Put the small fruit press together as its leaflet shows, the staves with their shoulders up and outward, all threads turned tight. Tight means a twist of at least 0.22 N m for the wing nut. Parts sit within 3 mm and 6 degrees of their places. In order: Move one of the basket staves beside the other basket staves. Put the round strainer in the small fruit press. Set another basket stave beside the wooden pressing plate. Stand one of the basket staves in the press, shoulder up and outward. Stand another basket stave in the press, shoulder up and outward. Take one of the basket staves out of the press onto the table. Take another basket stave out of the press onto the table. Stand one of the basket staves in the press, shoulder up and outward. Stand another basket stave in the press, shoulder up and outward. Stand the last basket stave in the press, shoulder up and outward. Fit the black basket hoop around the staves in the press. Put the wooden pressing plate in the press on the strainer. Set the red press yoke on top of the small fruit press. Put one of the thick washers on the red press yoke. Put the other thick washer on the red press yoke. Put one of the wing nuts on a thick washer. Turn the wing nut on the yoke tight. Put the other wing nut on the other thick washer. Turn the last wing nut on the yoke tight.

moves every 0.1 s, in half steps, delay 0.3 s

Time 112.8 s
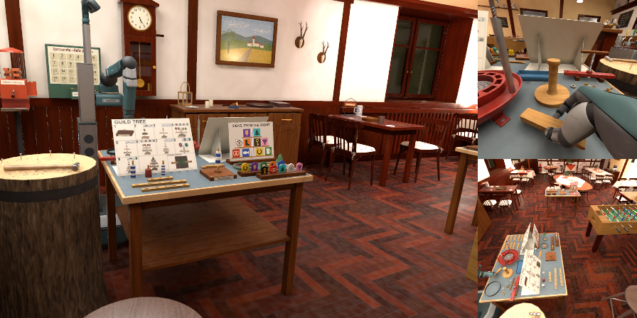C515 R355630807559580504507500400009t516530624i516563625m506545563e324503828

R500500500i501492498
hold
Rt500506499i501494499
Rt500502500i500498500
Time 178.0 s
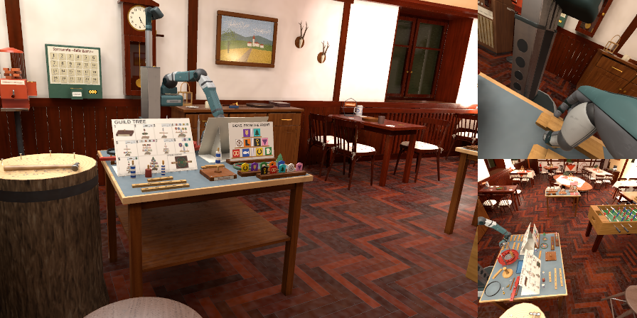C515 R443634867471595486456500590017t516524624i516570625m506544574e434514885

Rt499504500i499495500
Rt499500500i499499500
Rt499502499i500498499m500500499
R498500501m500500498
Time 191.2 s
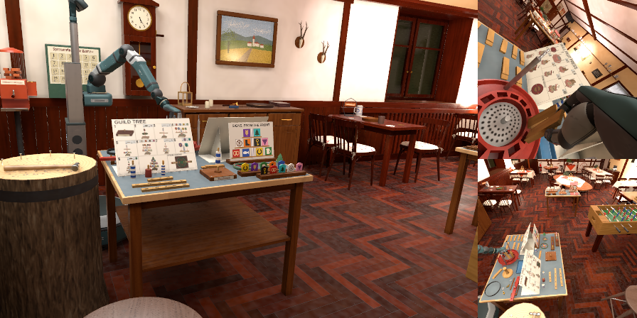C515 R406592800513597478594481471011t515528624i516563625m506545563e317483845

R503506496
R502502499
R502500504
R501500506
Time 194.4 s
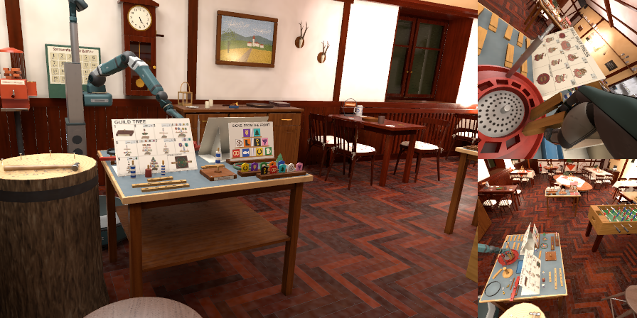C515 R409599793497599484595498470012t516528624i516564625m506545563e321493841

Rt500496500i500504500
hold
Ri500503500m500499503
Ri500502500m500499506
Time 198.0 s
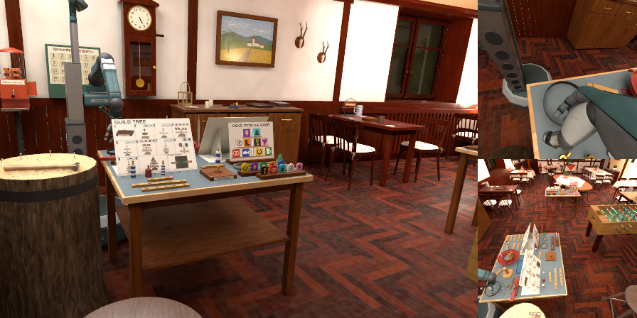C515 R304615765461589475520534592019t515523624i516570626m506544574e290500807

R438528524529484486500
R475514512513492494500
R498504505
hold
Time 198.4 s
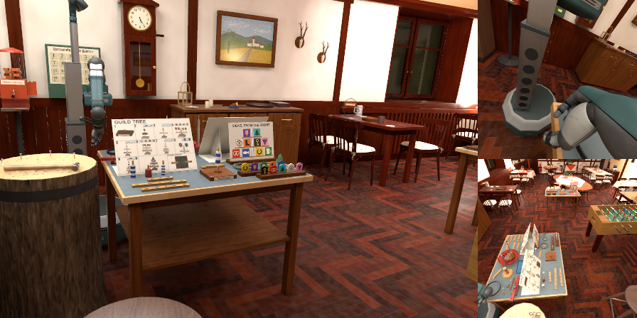C515 R282624771475597497500503600019t515523624i516570626m506544574e279508800

hold
hold
hold
B506500500
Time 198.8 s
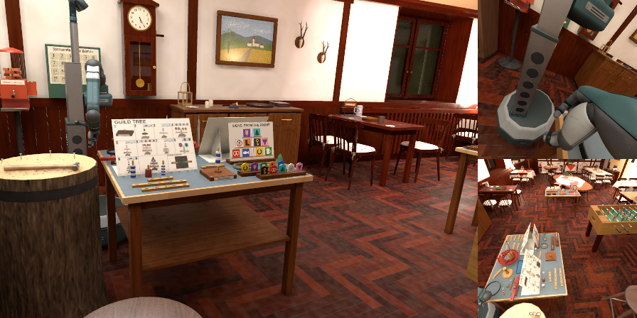C515 R281625772477597499498500600019t515523624i516570626m506544574e279508800

B517500500
B529500500
B539500500
B549500500
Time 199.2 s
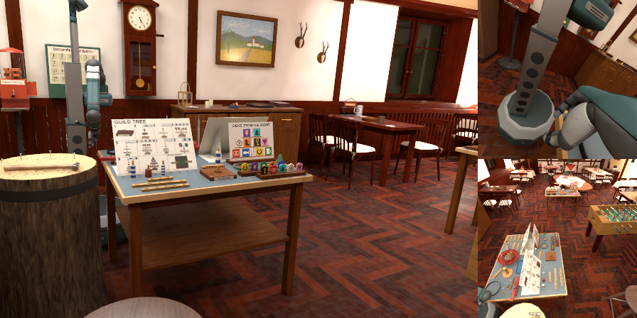C515 R282625773477597499498500600019t515523624i516570626m506544574e282508801

B556500499
B562500499
B565500499
B566500500
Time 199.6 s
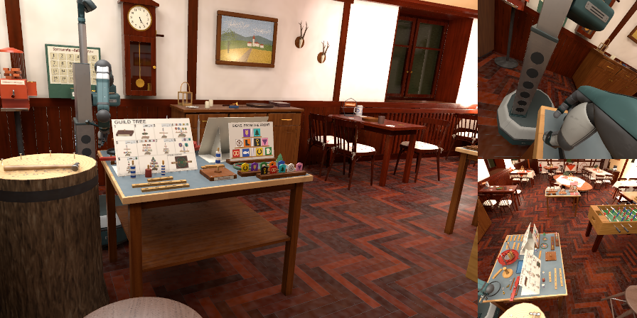C515 R298625781477597499498500600019t515523624i516570626m506544574e299508811

B564500500
B560500500
B554500499
B545500499
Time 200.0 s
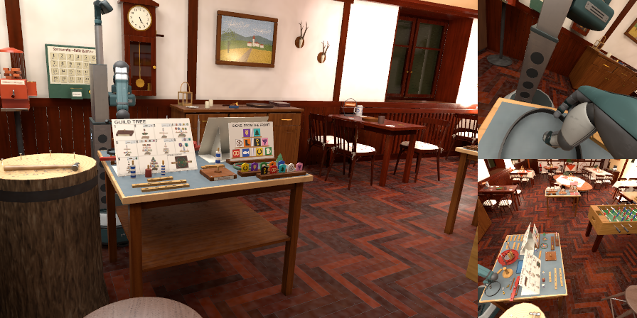C515 R323625794477597499499500600019t515523624i516570626m506544574e324508824

B536500500
B525500500
B513500500
hold
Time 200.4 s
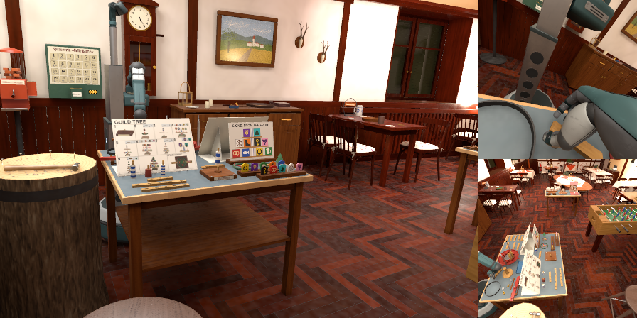C515 R343625804476597499499500600019t515523624i516570626m506544574e342508833

hold
hold
hold
hold
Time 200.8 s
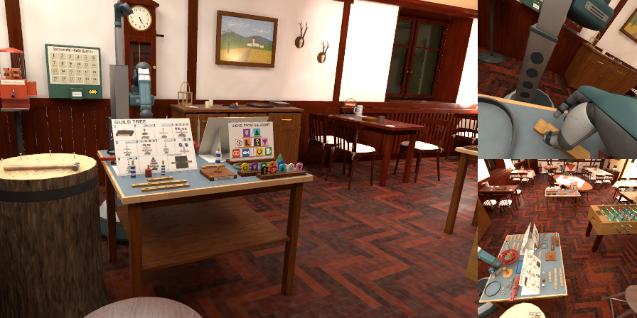C515 R347625807477597499499500600019t515523624i516570626m506544574e345508834

hold
R503500501
R506500504501500502500
hold
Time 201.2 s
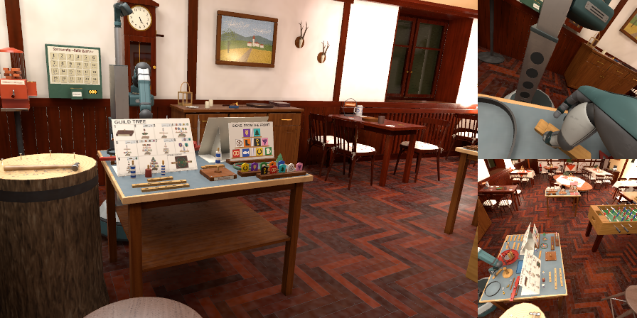C515 R347625807477597499499500600019t515523624i516570626m506544574e345508834

R503500501
R501500502
R501500502
hold
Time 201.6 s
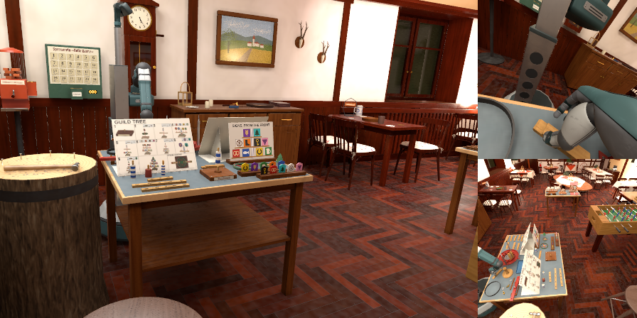C515 R348625807476597500499500600019t515523624i516570626m506544574e346509834

hold
R501518502499504503500
R502536504501506506500
R504542504501504506500
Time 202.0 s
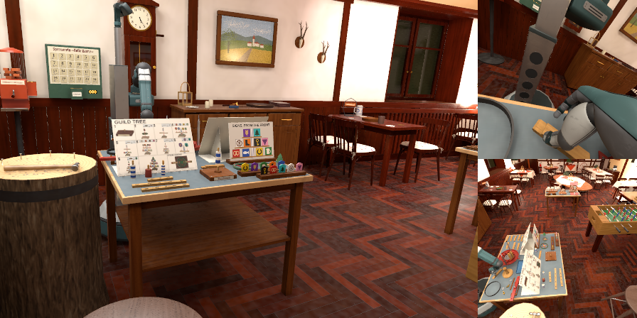C515 R348625807476597500499500600019t515523624i516570626m506544574e346508835

R504536503500504504500
R501522502
hold
Rt500505500i500495500
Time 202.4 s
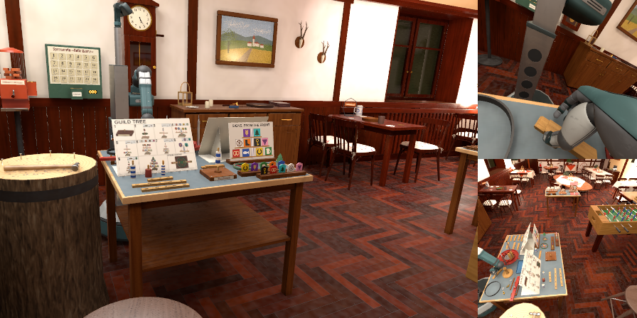C515 R348632808472596501502500600019t515523624i516570626m506544574e347516833

hold
Ri500495500
Rt500505500i500494500
Rt500505500
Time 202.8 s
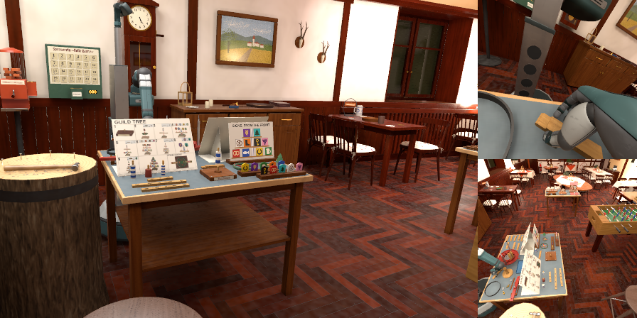C515 R348633808471596501503500600017t515524625i516568626m506544574e347517833

Rt500503499i500498499
R498500501m500500499
R494494501m500500498
R487484502501500497500
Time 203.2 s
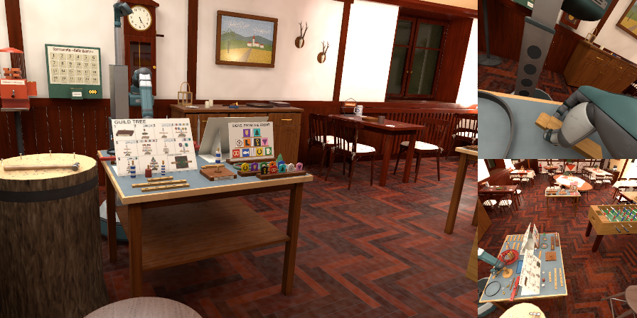C515 R348633808472596501503500600013t516526625i515564626m506544574e347517833

R483468502500500496500
R479458502500500496500
R480452501500500496500
R482450500500500496500
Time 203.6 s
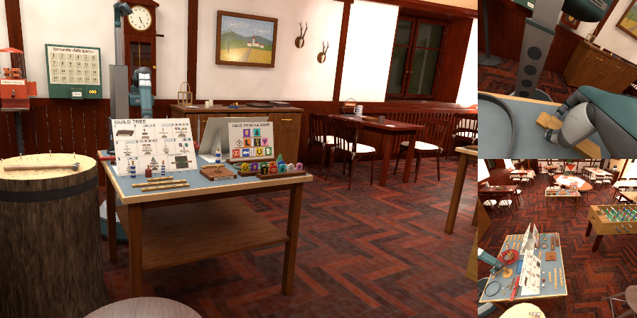C515 R347631808473596501503500600012t516527624i516565625m507544572e345513833

R489454501
R496458502
R504462500
R513466500502500504500
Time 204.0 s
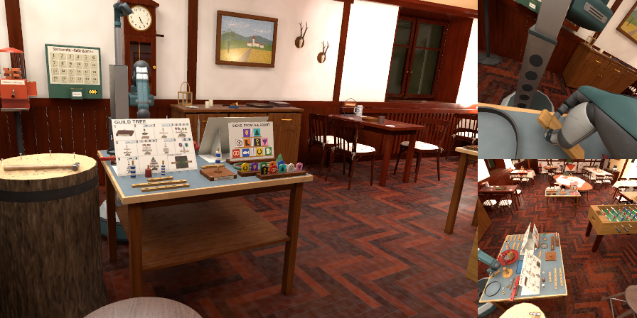C515 R343621808476597500503500600012t516527624i516565625m507544572e342503835

R530474498502500508500
R548480498501500511500
R555486498500500513500
R555492498500500513500
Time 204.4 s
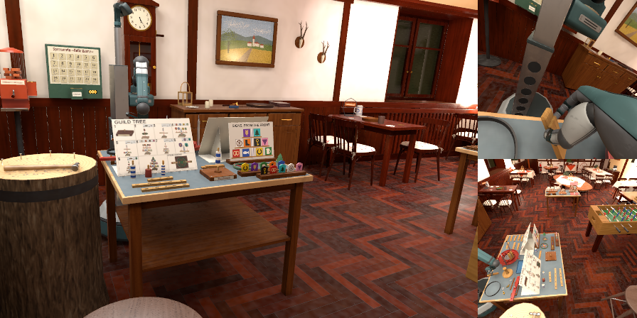C515 R344613808475597501503500600012t516527624i516565625m507544572e344498837

R555500498502500513500
R552504497502500513500
R543506497501500511500
R530506498499500507500
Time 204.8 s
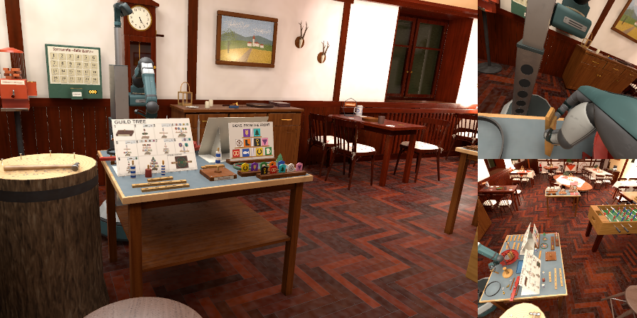C515 R356610808465594501502500600012t516527624i516565625m507544572e352503839

R513504500
hold
R499500498
hold
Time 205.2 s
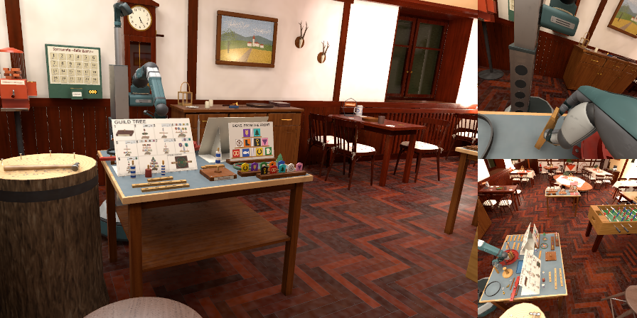C515 R364611808459591501502500600012t516527624i516565625m507544572e357508839

R500494500t499503499i500496499m500500499
R500470500495504503500t500507498i501492498m500500497
R501442502485512505500t500509498i501491498
R499422503471524510500m500500497
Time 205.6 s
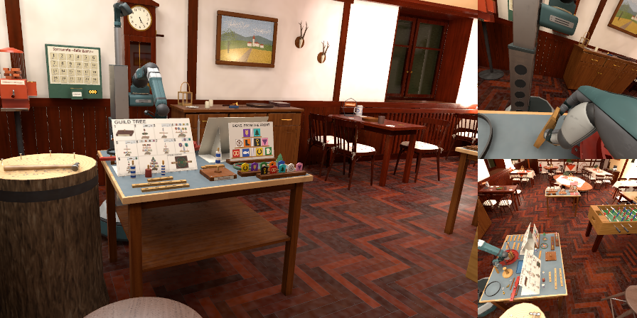C515 R364611808459591501502500600012t516527624i516565625m507544572e357508839

R500414504459538511500t501510498i501491498m500500497
R500414504454546511500t501511498i501489497m500500497
R501414502455548509500t501513497i502487496m500500497
R503418496458550505500t501515496i502485495m500500497
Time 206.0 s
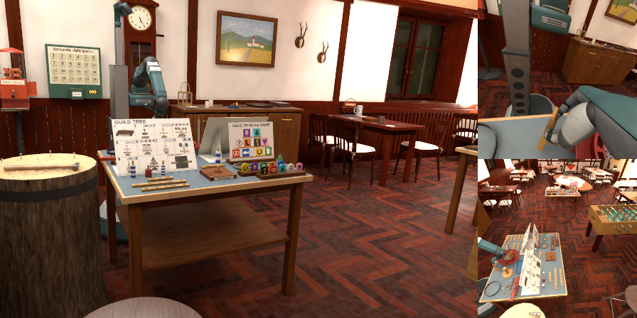C515 R364598808454589492515516597011t515528624i515564625m507544569e354490846

R507426492458552501500t502517495i503483494m500500497
R518440482459554498500t502519494i503481494
R533454472462554494500i503482494m500501498
R548472461462554490500
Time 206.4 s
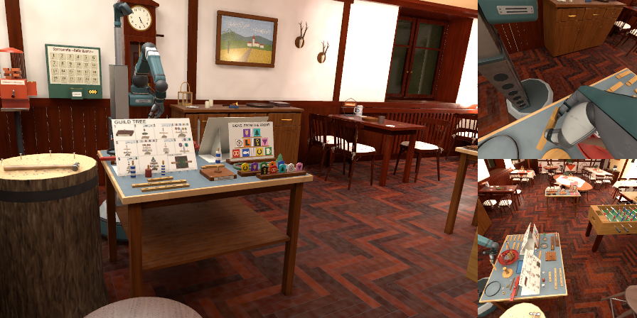C515 R365580807445582482546548575011t515528624i515564625m507544565e349471858

R560486450462554485500t502516495i503483494
R570494448464554482500t502518495i503482494
R575498448469552477500
R576500451469552473500
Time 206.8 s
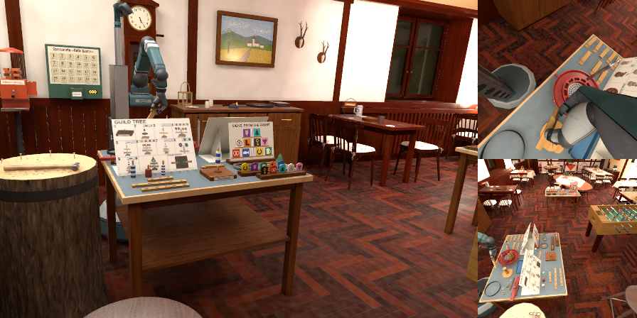C515 R373571801442579481572561534011t515529624i515564625m507545563e348466863

R575500458471552468500
R570498479472552462500
R561498506475548459500
R548496539478546455500
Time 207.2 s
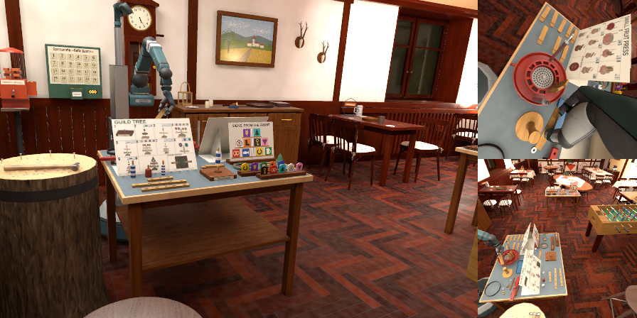C515 R389571790450585485586549488011t515529624i515564625m507545563e351467863

R534498564482544451500
R520498582486540449500
R511500586489536450500
R507500568494526461500
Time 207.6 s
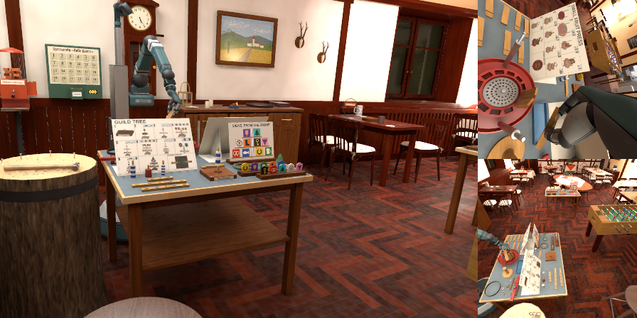C515 R402571793473595484585516451011t515529624i515564625m507545563e349460871

R504500545497516472500
R503500525498508483500
R503502514500504491500t501513496i502487496
R501500506500502496500t501508498i501492498
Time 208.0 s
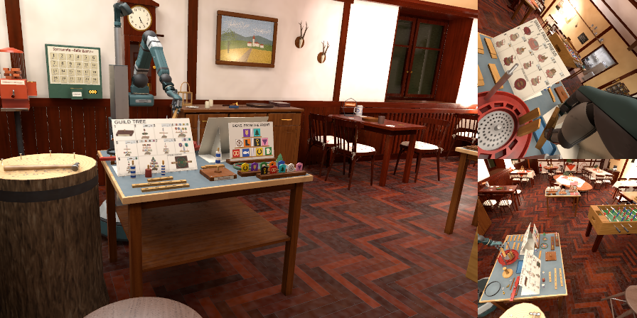C515 R404570809501598482572487432011t515529624i515564625m507545563e346454880

R499500503
hold
R500500500
hold
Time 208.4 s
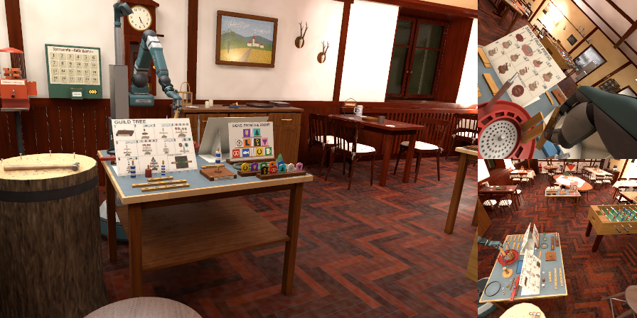C515 R405571811507598481568481430011t515528624i515564625m507545563e345454881

hold
R507526505501500497500
R516552510502502495500
R521566512504502494500
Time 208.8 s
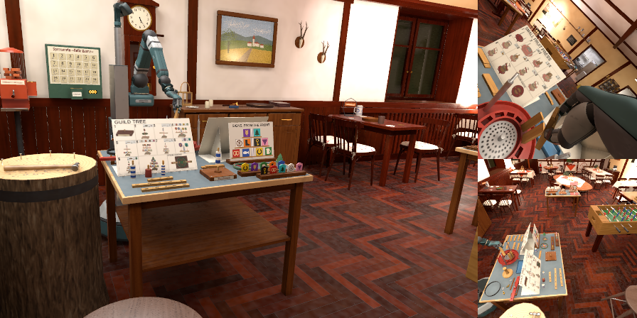C515 R405571812507598481569482430012t515528624i515564625m507545563e345454881

R522570514504500494500
R522572514504500494500
R520570513502500495500i501491498
R512560507502500495500i501492498
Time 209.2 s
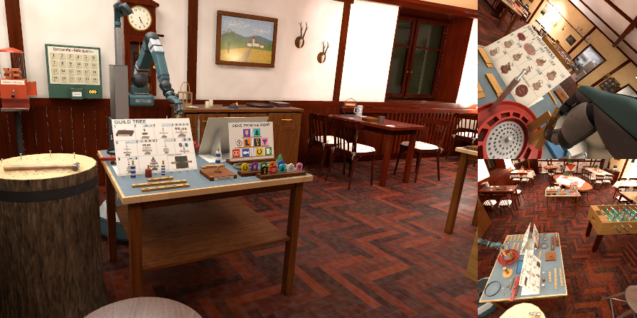C515 R408582814510598483567481429012t515528624i515564625m507545563e353461874

R506548504
R500540500t500508498
R496534497500500500500
R496520497
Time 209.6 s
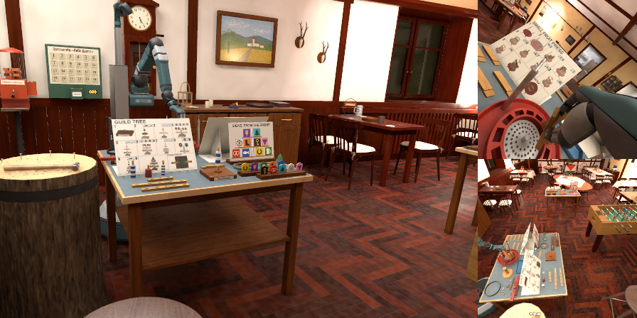C515 R412596816513598484566480428012t515528624i515564625m507545563e361470867

R496506497
R487498491496500502500
R475496481496500504500
R471492477496502504500
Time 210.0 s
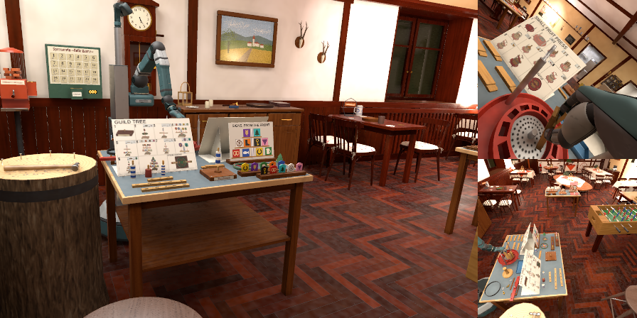C515 R411601815513598484566480428011t515528624i515564625m507545563e362473865

R470492475496502504500
R471492477496502506500
R474492479496502506500
R486482489
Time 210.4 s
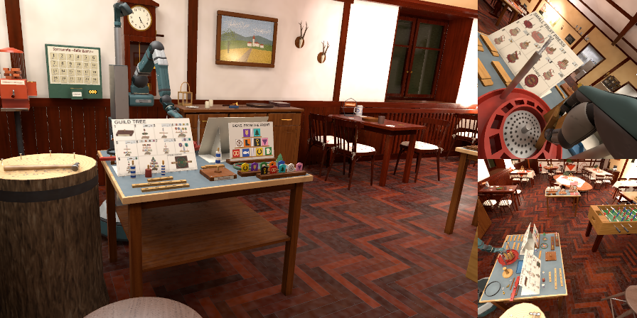C515 R406600811510598481566479428011t515528624i515564625m507545563e359472863

R495472498
R497464499
R495462498
R495468498
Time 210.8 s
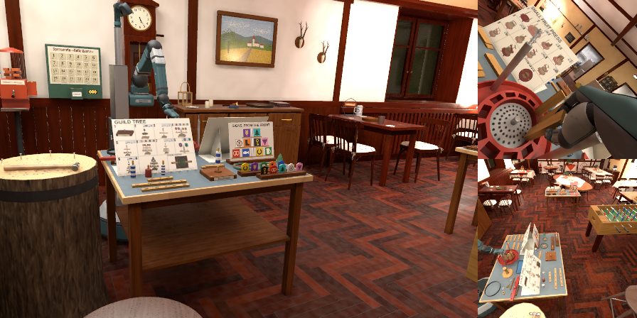C515 R402597808507598479566480428011t515528624i515564625m507545563e356469864

R495480498498500501500
R495490498
R496494497
R497496499
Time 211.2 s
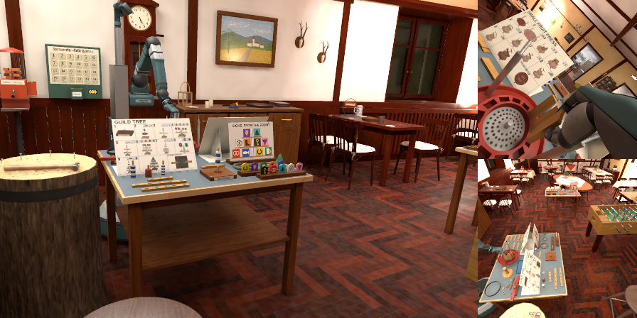C515 R401590808507597479566479428011t515528624i515564625m507545563e353465867

hold
hold
Rt501508499i501491498
hold
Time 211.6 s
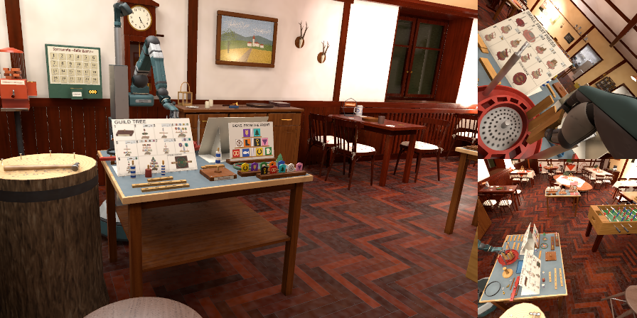C515 R401589807507597478566479428011t515529624i515564625m507545563e353464868

hold
hold
hold
R500510496
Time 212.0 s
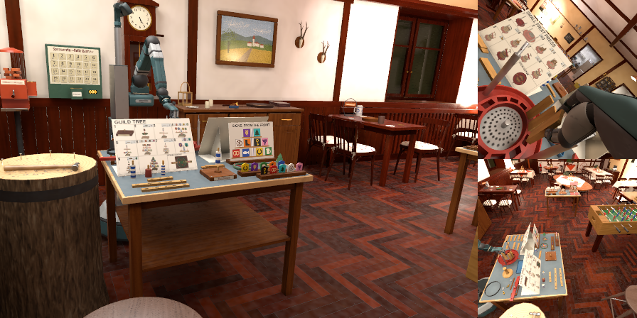C515 R401589807507597478566479428010t515529624i515563625m507545562e353464868

R501522493
R503524492
R503522492500500500500
R500516491
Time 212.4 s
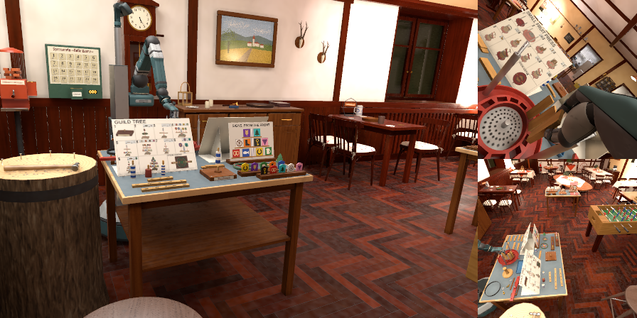C515 R401591807507597478566479428011t515528625i515563626m507545562e354466866

R501512493
R500506496
hold
R503500501
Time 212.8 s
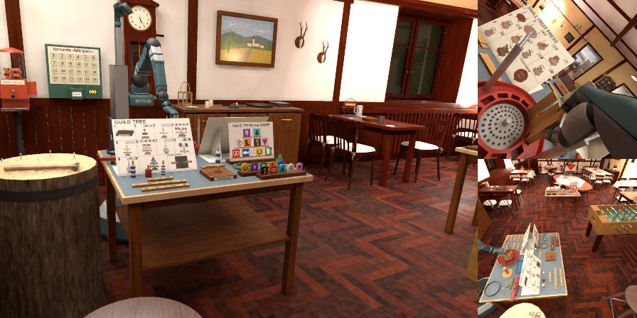C515 R401595805506597478566479428012t515528625i515564626m507545562e355469863

R506500504
R504502503
R501504502
R496502504
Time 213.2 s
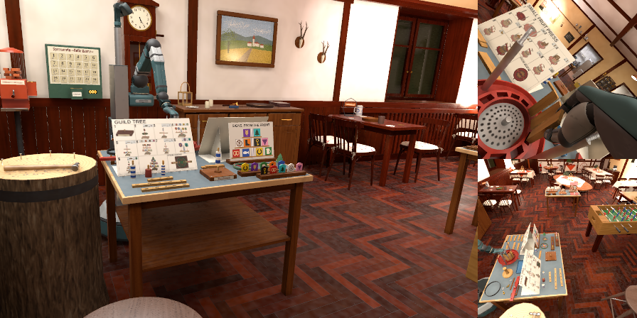C515 R402596805506597478566479428012t515528625i515564626m507545562e356469863

R493500508
R495502507
R499506503
R500506500t501510497
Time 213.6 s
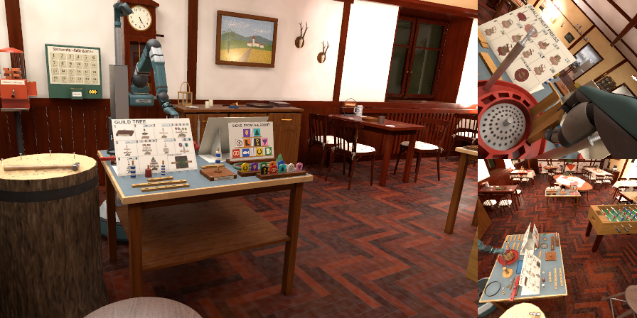C515 R401596806507597478566479428012t515528625i515564626m507545562e356469863

R499506498
R496504496501500502500
R495502489502500504500
R495500485503500505500
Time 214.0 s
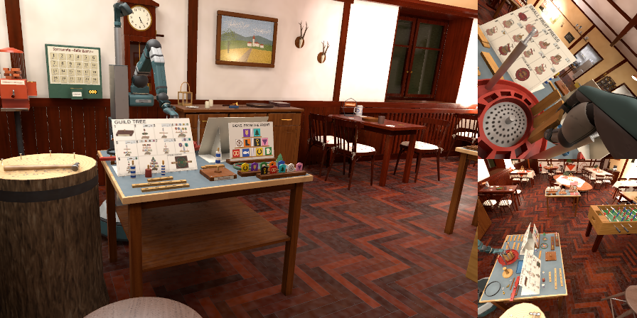C515 R401597806507597478566479428012t515528625i515564626m507545562e356470863

R495500485505500506500
R497502484506500508500
R497502484505500506500
R497502486505500506500
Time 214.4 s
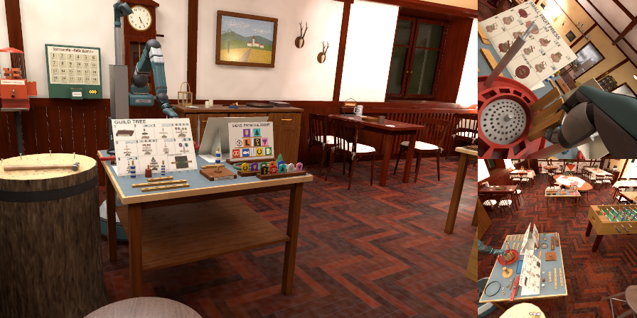C515 R400598804504598480566482427012t515528624i515564626m507545562e355470862

R499502489504500504500
R500502491504500503500
hold
R499500498501500502500
